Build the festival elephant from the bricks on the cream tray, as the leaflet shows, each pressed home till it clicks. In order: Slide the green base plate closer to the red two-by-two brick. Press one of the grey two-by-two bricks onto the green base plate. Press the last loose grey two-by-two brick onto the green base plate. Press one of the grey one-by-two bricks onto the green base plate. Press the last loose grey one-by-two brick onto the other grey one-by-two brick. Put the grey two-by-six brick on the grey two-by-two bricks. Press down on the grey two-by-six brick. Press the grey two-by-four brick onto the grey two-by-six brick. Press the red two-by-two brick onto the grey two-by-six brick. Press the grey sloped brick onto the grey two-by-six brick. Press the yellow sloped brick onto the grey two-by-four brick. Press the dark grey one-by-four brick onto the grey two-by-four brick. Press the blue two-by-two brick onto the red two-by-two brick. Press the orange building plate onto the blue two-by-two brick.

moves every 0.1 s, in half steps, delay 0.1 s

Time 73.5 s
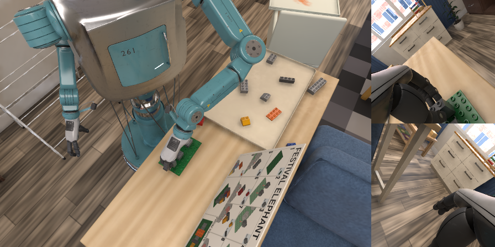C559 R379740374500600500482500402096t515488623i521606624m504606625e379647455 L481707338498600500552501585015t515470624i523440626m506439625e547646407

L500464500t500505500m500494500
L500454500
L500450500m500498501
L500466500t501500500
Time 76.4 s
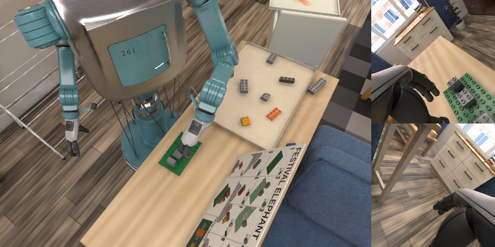C559 R379740374500600500482500402096t515488623i521606624m504606625e379647455 L502695346498600499552502585041t515481624i524425626m506425626e534671429

L624498553
L626498553
L627498551
L627498551500498500500
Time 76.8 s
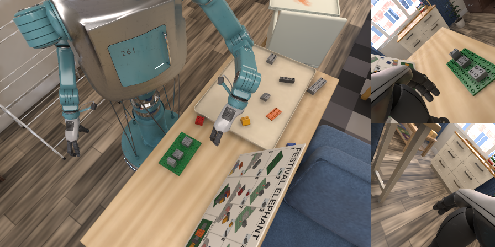C559 R379740374500600500482500402096t515488623i521606624m504606625e379647455 L529694358498600499552502585041t515481624i524425626m506425626e548666444

L625498551500488500500e535472560
L624498553501476498500e526476562
L623500557502466499500e521474564
L622502561502460499500
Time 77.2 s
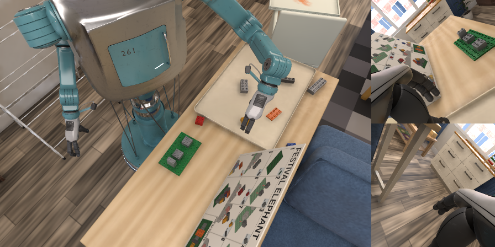C559 R379740374500600500482500402096t515488623i521606624m504606625e379647455 L559694371498600499538502592041t515481624i524425626m506425626e557658461

L619506564501456498500
L615508569501452498500
L614510575501448498500
L613510577502448499500e491486552
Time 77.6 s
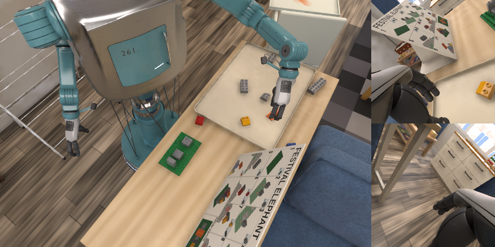C559 R379740374500600500482500402096t515488623i521606624m504606625e379647455 L581695384499600499509502600041t515481624i524425626m506425626e559654472

L611512578502448499500
L609512576501446498500
L611512576501448498500
L611512578502450499500
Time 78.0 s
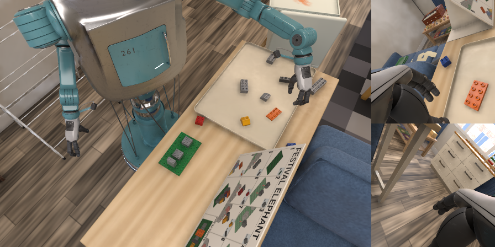C559 R379740374500600500482500402096t515488623i521606624m504606625e379647455 L604697401499600498470501595041t515481624i524425626m506425626e557651481

L611512578502454499500
L611512576502460499500
L609514576502468499500
L604518572502474499500
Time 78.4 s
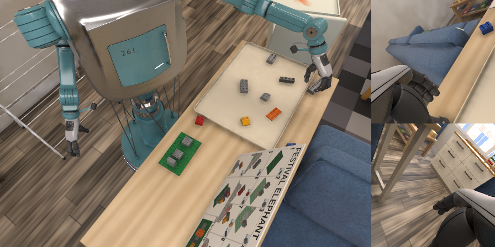C559 R379740374500600500482500402096t515488623i521606624m504606625e379647455 L631700420499600499440500580041t515481624i524425626m506425626e560648481

L582524555
L554528535501496498500
L525520516
L507508504
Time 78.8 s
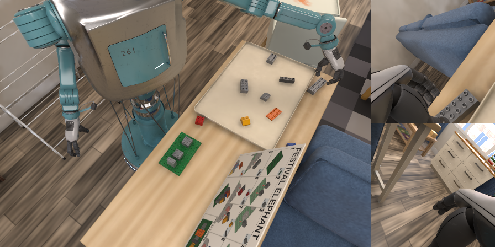C559 R379740374500600500482500402096t515488623i521606624m504606625e379647455 L643704428500600499435500576041t515481624i524425626m506425626e564646474

hold
hold
L497514495
L495528494502500501500
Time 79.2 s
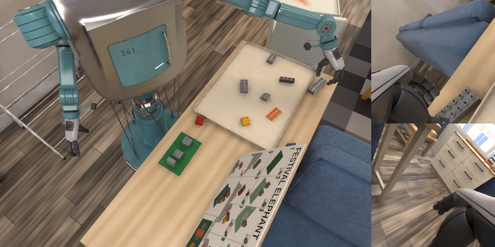C559 R379740374500600500482500402096t515488623i521606624m504606625e379647455 L644705428500600500435500576041t515481624i524425626m506425626e564646473

L497530495
L499526498
L498520499
L500516500
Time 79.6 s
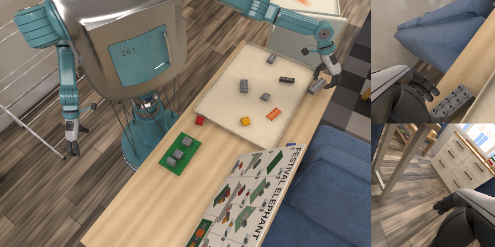C559 R379740374500600500482500402096t515488623i521606624m504606625e379647455 L643711428500600501435499576041t515481624i524425626m506425626e564648471

L500512500
L500510500
hold
hold
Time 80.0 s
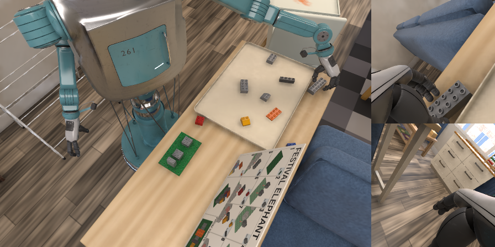C559 R379740374500600500482500402096t515488623i521606624m504606625e379647455 L643713428500600501435500576041t515481624i524425626m506425626e563649469

hold
Lt500495500i500506500m500506500
hold
Lt500495500i500506500m500506500
Lt500496500i500506500m500506500
Lt500496500i500506500m500506500
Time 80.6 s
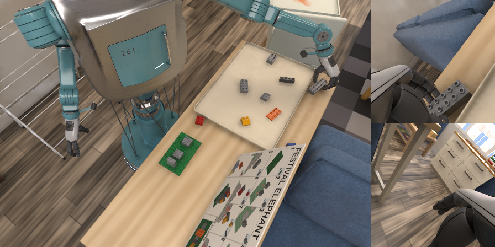C559 R379740374500600500482500402096t515488623i521606624m504606625e379647455 L643713428500600501435500576031t515477624i524431626m506431626e563649469

Lt500496499i499503499m500503499
Lt501484496i498507498m500506497
Lt502473491i498511496m499511495
L500496500t503470489i498514495m499513494
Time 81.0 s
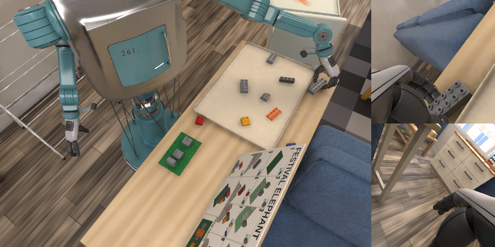C559 R379740374500600500482500402096t515488623i521606624m504606625e379647455 L643713428500600501435500576028t515476624i524434626m506433626e563649469

L500490500t503470490i498515495m499515494
L500478500t503471490i498516495
L500468500
L500462500
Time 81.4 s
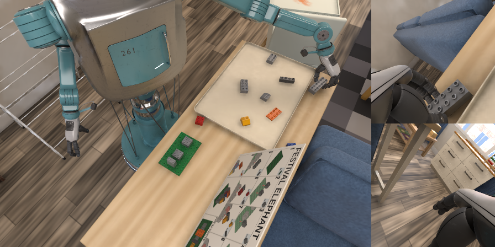C559 R379740374500600500482500402096t515488623i521606624m504606625e379647455 L643711428500600501435499576026t515474624i523434625m506434625e563648470

L500462500
L500472500
hold
hold
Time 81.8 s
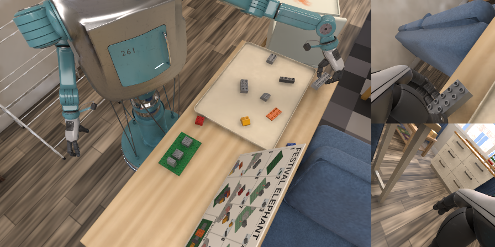C559 R379740374500600500482500402096t515488623i521606624m504606625e379647455 L643704428500600501435500576026t515475624i523434625m506434625e564646474

hold
hold
L489476495
L473454486500502500500
L440450470500516500500
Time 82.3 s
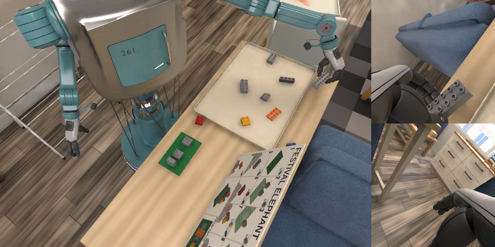C559 R379740374500600500482500402096t515488623i521606624m504606625e379647455 L642702427500600501435500576026t515475624i523434625m506434625e564646476

L409462455500532500500
L389476445499546502500
L383486443499554502500
L381490443499560502500
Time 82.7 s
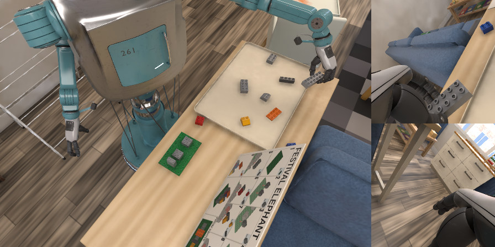C559 R379740374500600500482500402096t515488623i521606624m504606625e379647455 L625693419501600501452500588026t515475624i523434625m506434625e559646485

L381490443499564502500
L387490444499568504500
L391490445499570504500
L397490447499570502500
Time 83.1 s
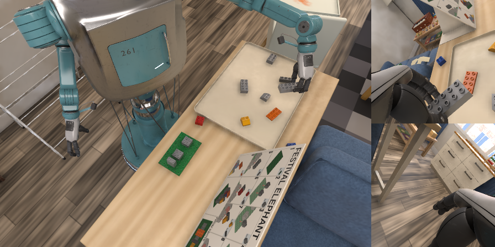C559 R379740374500600500482500402096t515488623i521606624m504606625e379647455 L600691406501600501495499600026t515475624i523434625m505434625e558646486

L399490448499570502500t502470489m500514494
L402490449499570502500
L402492451499570502500
L404494451499568502500
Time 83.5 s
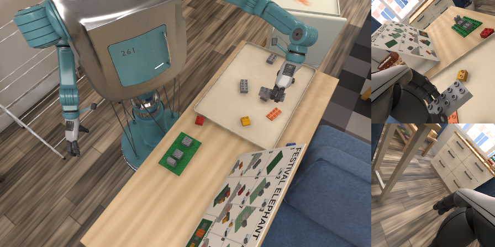C559 R379740374500600500482500402096t515488623i521606624m504606625e379647455 L579689395501600501545499589026t515474624i523434625m506434625e562647479

L404496451499568502500
L404498451499568502500
L402498451499568502500
L400500450500568500500
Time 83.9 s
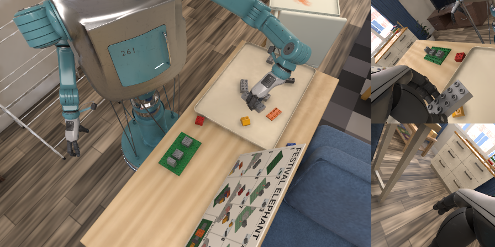C559 R379740374500600500482500402096t515488623i521606624m504606625e379647455 L558688385501600501583499556026t515474624i523434625m506434625e563651463

L399502448502568501500
L395502446502568501500
L391500445500566500500e475496386
L385500444499564502500e475480386
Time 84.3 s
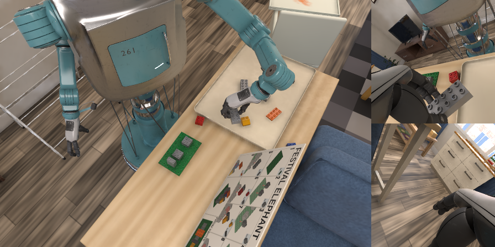C559 R379740374500600500482500402096t515488623i521606624m504606625e379647455 L536689374501600502600499509026t515474624i523434625m506434625e559655440

L383502443499562502500e468470382
L381502443500556500500e446472384
L383504443500548500500e434470389
L387516446500538500500e432466403
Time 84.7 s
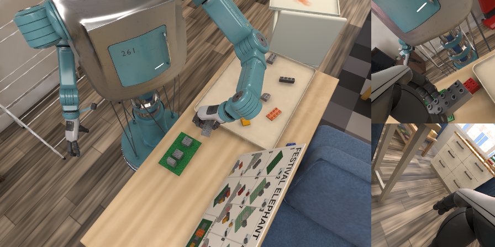C559 R379740374500600500482500402096t515488623i521606624m504606625e379647455 L512689361502600501593499464026t515474624i523434625m506434625e551650415

L400532450500524500500e429474421
L433544466498512501500
L465548484
L487536494
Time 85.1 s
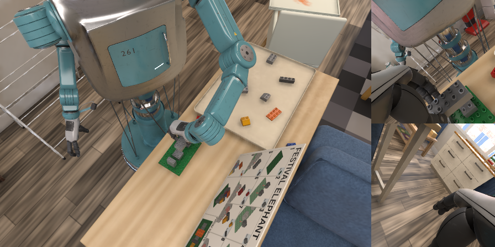C559 R379740374500600500482500402096t515488623i521606624m504606625e379647455 L490696351502600501584499445026t515474624i523434625m506434625e535646398

L497516497500498500500
L500504500
hold
hold
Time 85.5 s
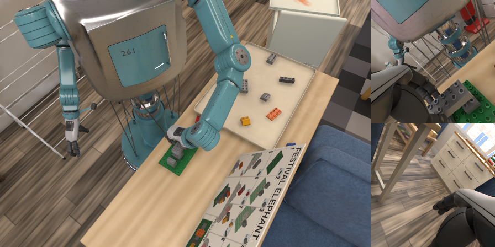C559 R379740374500600500482500402096t515488623i521606624m504606625e379647455 L489700350502600501584499446026t515474624i523434625m506434625e534647398

hold
hold
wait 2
L498512499
L498522499499498502500
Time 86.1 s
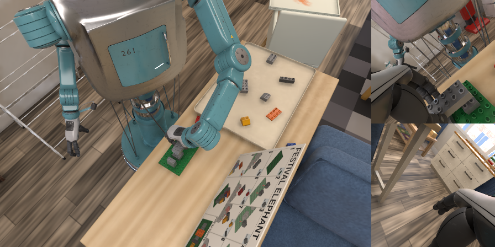C559 R379740374500600500482500402096t515488623i521606624m504606625e379647455 L489700350502600501584499446026t515474624i523434625m506434625e534647398

L498526501
L500526500
L500520500
L500514500
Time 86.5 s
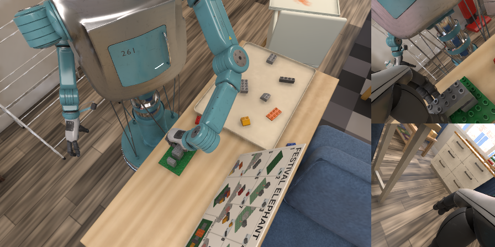C559 R379740374500600500482500402096t515488623i521606624m504606625e379647455 L489706351501600501584500446026t515474624i523434625m506434625e533649398

L498514499
L500518500
L500526500
L500528500
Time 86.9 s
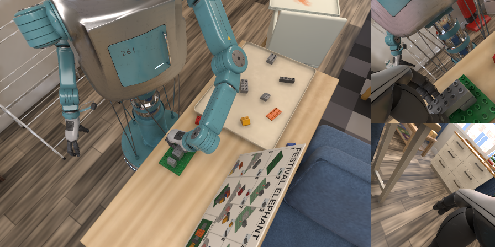C559 R379740375500600500482500402096t515488623i521606624m504606625e379647455 L489707350501600500584500446025t515474624i523434625m506434625e532649398

L499528502
hold
L501500498500500500500
hold
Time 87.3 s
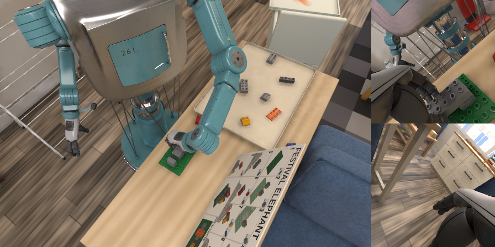C559 R379740375500600500482500402096t515488623i521606624m504606625e379647455 L489708350500600500584500446025t515475624i523435625m506435624e531649398

hold
Lt504470490
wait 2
L500504500
L500506500
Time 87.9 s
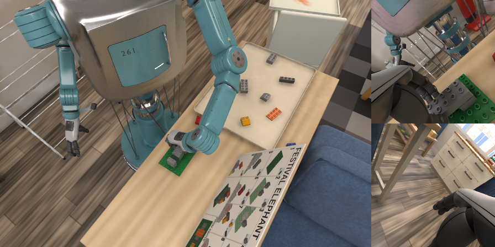C559 R379740374500600500482500402096t515488623i521606624m504606625e379647455 L489708350500600500584500446026t515475624i523435625m506434624e532649398

L500508500
L500510500
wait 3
L498494499500500500500t502483496i499508498m500508498
L499480498499500502500t500498500i500501500m500501500
L499480498t500501500i500499500m500499500
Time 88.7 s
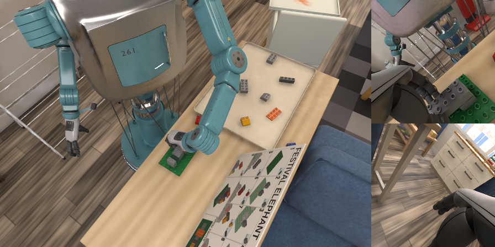C559 R379740374500600500482500402096t515488623i521606624m504606625e379647455 L489707350500600500584500446027t515476624i523435625m506434625e532649398

L500490500t500501500i500499500m500499500
Lt500501500i500498500m500498500
L500498500t500502500i500497500m500498500
L500492500t500505500i500494500m500494500
